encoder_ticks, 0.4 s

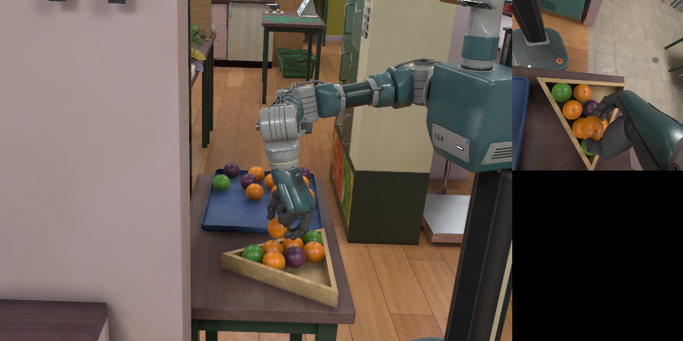R joints 80 11 -76 76 88 -95 -61, 539 58 869, 24 -36 -90, -52 73 -44, 38, tips 15 19 124, 24 72 125, 6 72 125, -10 42 56, -22 42 51. Torso joints 595. Camera 973 1044 1419, -33 -87 -37, -94 34 3
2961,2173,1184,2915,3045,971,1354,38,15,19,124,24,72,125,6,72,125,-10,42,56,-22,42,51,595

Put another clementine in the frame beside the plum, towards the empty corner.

2953,2061,1151,2825,3025,1010,1347,23,16,30,123,23,67,124,6,65,123,-11,42,56,-21,41,52,596
